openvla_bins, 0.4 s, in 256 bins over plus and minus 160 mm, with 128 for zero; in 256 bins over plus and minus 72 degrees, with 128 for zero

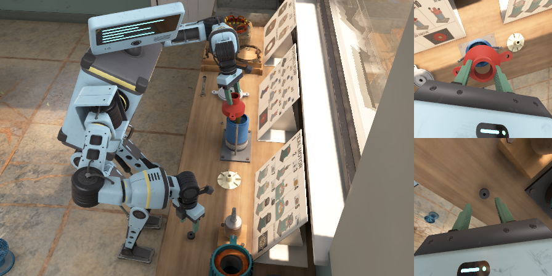R -63 304 1547, 0 73 69, 72 48 -50, 53. L 109 -162 1774, 19 81 56, -59 55 -59, 48. Base. Camera 1360, 0 -73 -68

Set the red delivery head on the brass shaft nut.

131 147 144 127 115 115 122 142 138 134 128 129 128 88 128 128 128
